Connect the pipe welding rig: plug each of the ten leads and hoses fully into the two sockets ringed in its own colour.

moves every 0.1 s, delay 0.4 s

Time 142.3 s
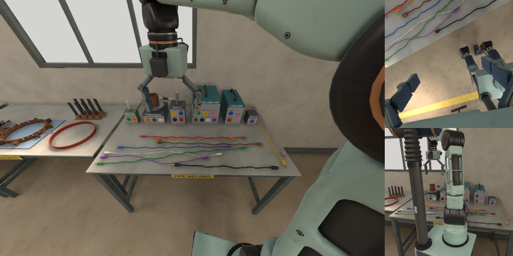C540 R483553339500600501598500478138e533500268 E513541

hold
B500501500
B502504501
B504507503
B505511504
B507515505
B508519506
B510522507
B511525508
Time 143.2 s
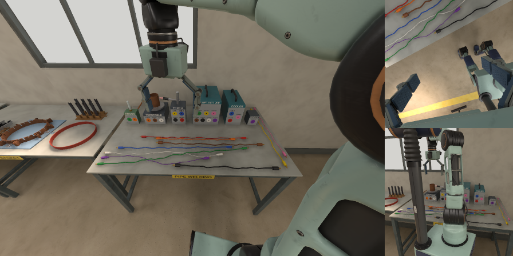C539 R483553339500600501598500478138e533500268 E513541

B513528509
B514531510
B515532511
B516534511
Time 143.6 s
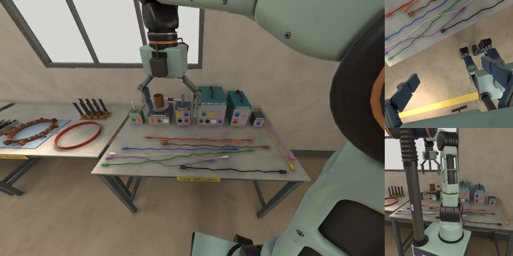C539 R483553339500600501598500478138e533500268 E513541

B516535511
B516537512
B517538513
B518539513
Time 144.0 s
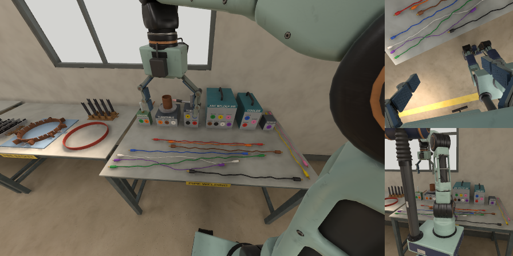C539 R483553339500600501598500478138e531500269 E513541

B518539513
B517539513
B517539513
B517538512
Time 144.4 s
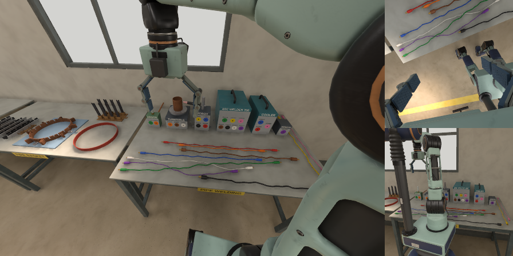C539 R483553339500600501598500478138e531500270 E513541

B517535511
B516534511
B515533511
B514531510
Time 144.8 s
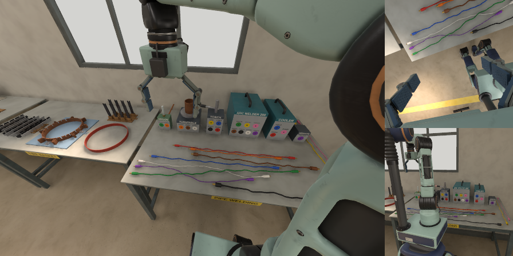C540 R483553339500600501598500478138e531500269 E513541

B512528509
B511525508
B510522508
B509519507
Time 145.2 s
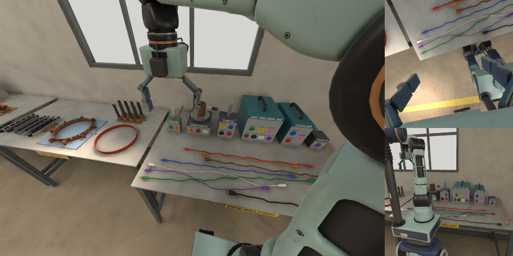C540 R483553339500600501598500478138e533500268 E513541

B507515505
B506512503
B504508502
B502505502
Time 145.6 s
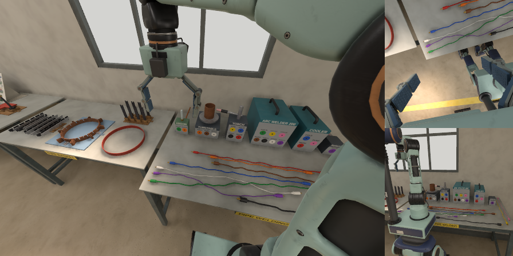C540 R483553339500600501598500478138e532500269 E513541

hold
hold
hold
hold
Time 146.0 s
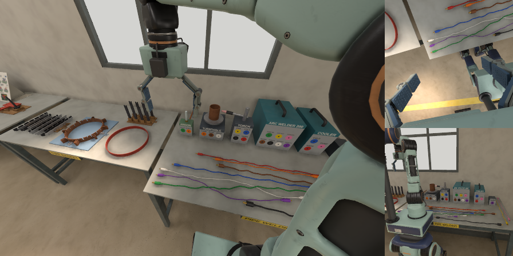C540 R483553339500600501598500478138e533500268 E513541

hold
E493502
E473509
E448517
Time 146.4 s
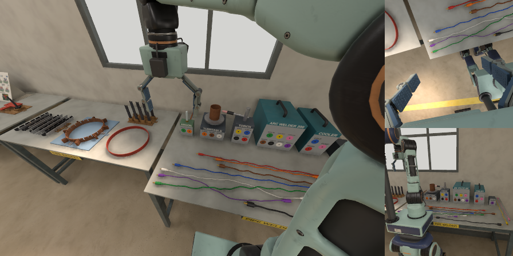C540 R483553339500600501598500478138e533500268 E513541

E434521
E443518
hold
hold
hold
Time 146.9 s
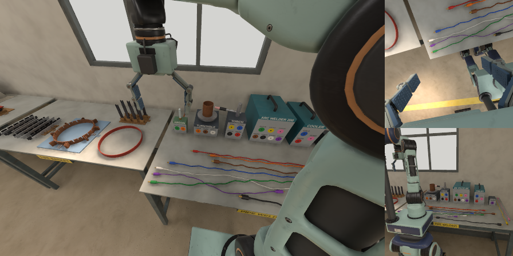C542 R469552337500600501600500491138e528500273 E505543

hold
hold
hold
hold
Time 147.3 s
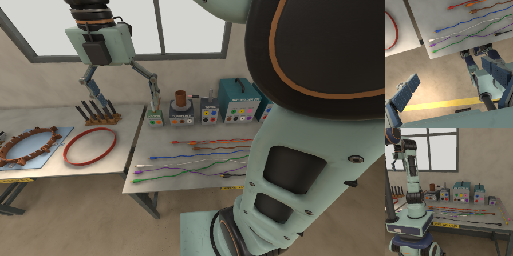C545 R453552332500600501600500507138e521499278 E496546

hold
R499502502500498500500
R498505505499496501500
R497510509498494502500
R497514513498491503500
R496517516498488504500
R496520519497486505500
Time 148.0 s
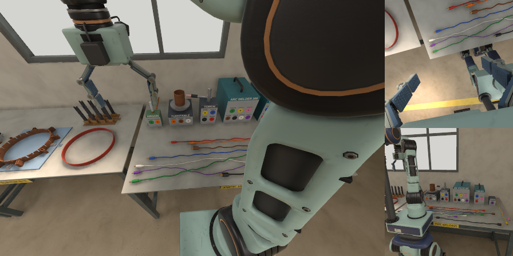C545 R453553332499600500600501510138e521499279 E496546

R496524523497484506500
R496528526498482507500
R496531527499480508500
R497533528500479509500e498506519
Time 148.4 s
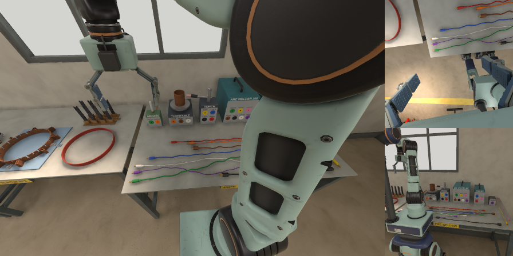C545 R451560339494600496596507526138e520500284 E496546

R500536531501479509500e498507519
R501537530502479510500e500508521
R504539532503479510500e502510523
R506541532504479511500e503511524
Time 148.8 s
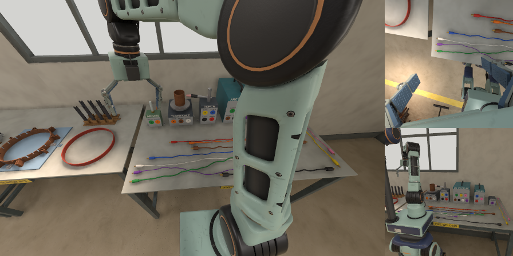C545 R450571349486599490585517550138e520502291 E496546

R508542531506480510500e504511523
R510542530507481510500e505512522
R512542529508482509500e505512521
R514542528509482509500e506512521
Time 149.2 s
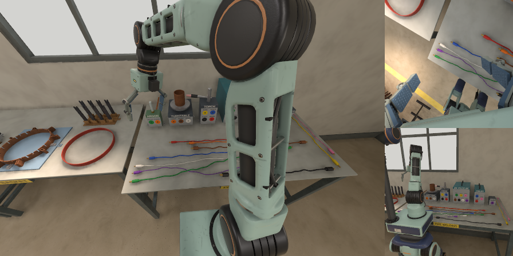C545 R451588363476596487562526574138e519506301 E496546

R515540525509483508500e506512519
R517539522510485506500e507512517
R518537520510487505500e507511515
R518534517509488504500e507511514
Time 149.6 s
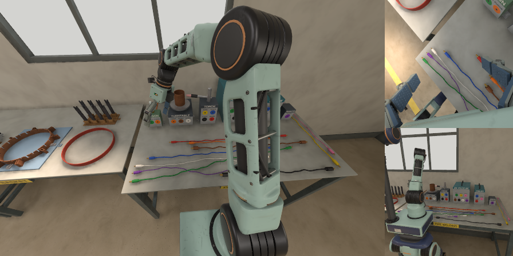C545 R455607376466593488534524591138e521512312 E496546

R517531515508489503500e506511513
R515527512508490502500e505509511
R514523509507492501500e505507509
R512519507505494501500e504506507
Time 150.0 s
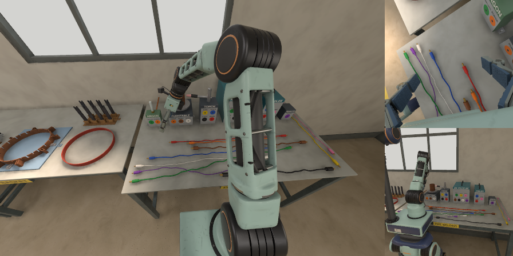C545 R463623385460591492511514598138e524518320 E496546

R509514506504496501500e503505505
R506509504503497500500
R503504501
hold
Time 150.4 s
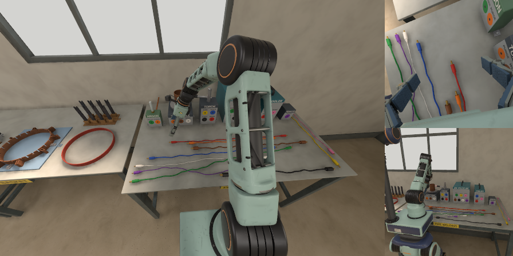C545 R469635390458591496497503600138e527522326 E496546

hold
R500501500500500500493
R500503500500500500473
R500507500
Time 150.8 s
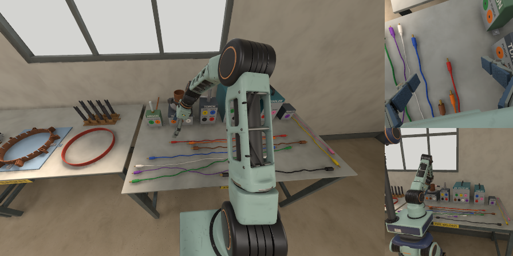C545 R471638392458591497493500600138e528524327 E496546

R500510500500500500460
R500512500500500500472
R500513500500500500461
R500513500
R500514499500500500460
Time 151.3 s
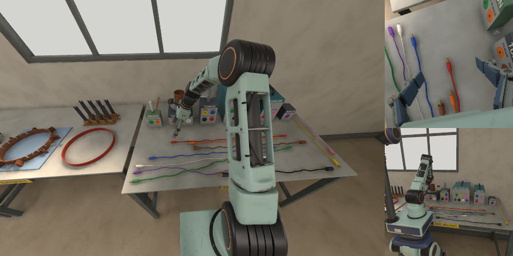C545 R471640392458591497493500600107e528525329 E496546

R500514499
R500514500500500500476
R500514500
R500513500
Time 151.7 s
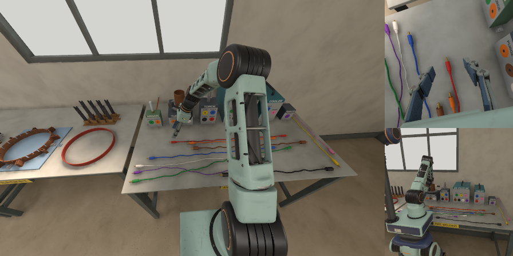C545 R471646392458591497493500600058e528528331 E496546

R500509500
R500506500
R500503500
hold
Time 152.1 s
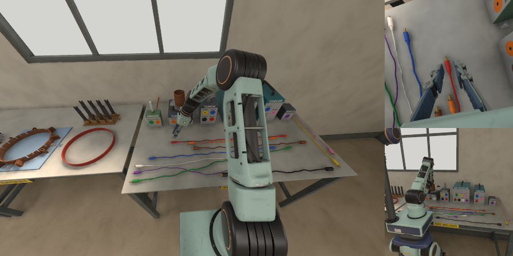C545 R471651391458591497493500600027e528530333 E496546

R500500500
hold
R500501500
R499504498
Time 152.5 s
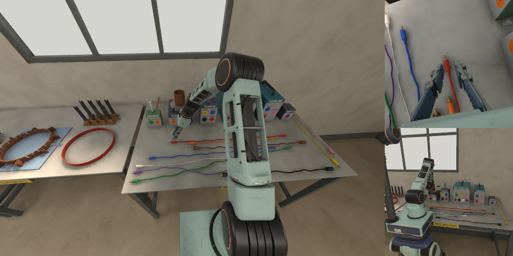C545 R471654392458591497493500600027e528532335 E496546

R499509496
R498516495
R499521495
R499521496
R500516498
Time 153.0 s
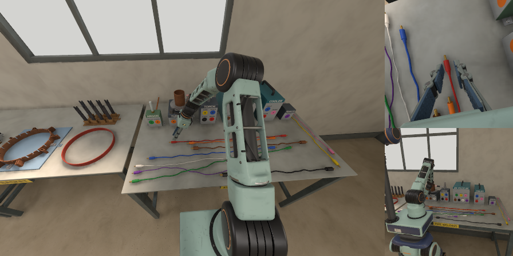C545 R471655391458591497493500600027e528532335 E496546

R500510499
R500505500
hold
hold
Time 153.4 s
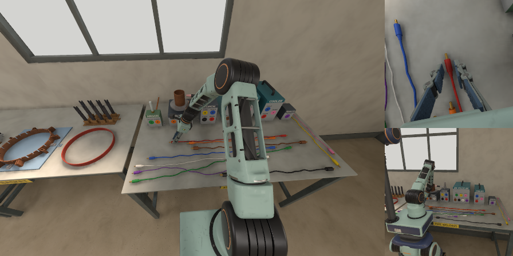C545 R471664389458591497493500600027e529537338 E496546

R500501500500500500473
hold
hold
hold
R500500500
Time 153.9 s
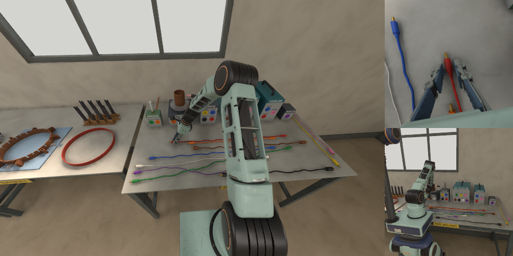C545 R471666389458591497493500600027e529538339 E496546

hold
hold
hold
hold
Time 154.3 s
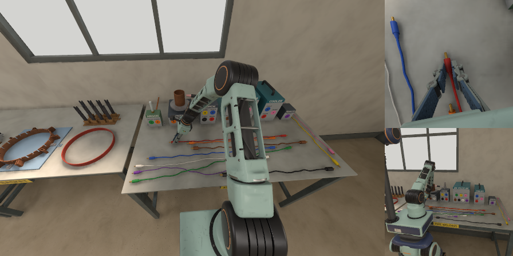C545 R471666389458591497493500600015e529538339 E496546

hold
R501495501500501500500
R503489501500503500500
R510480503500507500500
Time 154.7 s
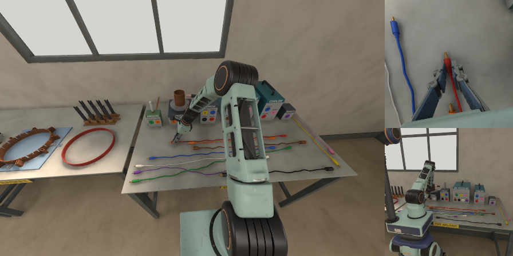C545 R471666389458591497493500600014e529538339 E496546

R518473506500513500500
R528471511500521500500
R536475514500527500500e507474477
R543484515500529500500
R546492516499530500500
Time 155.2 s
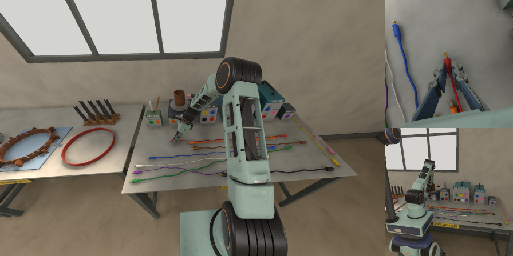C545 R474660390458591500501500600014e531531334 E496546

R548496517499531499500
R548498517500531499500
R548499517500531499500
R549499517500531499500
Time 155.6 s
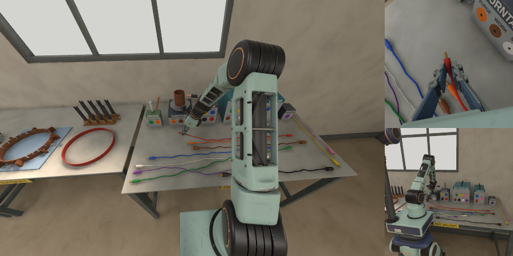C545 R490650396461590517540500592014e535522326 E496546

R548499517500531499500
R547499517500531499500
R544501518500529499500
R537505518501524499500
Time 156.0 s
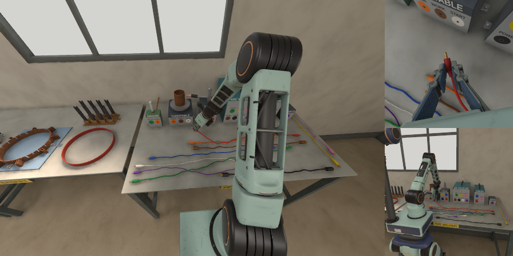C545 R508649402471591531573500568014e536520324 E496546

R527510518501519499500
R518513518500513499500
R510511514500508499500
R505508509500504500500
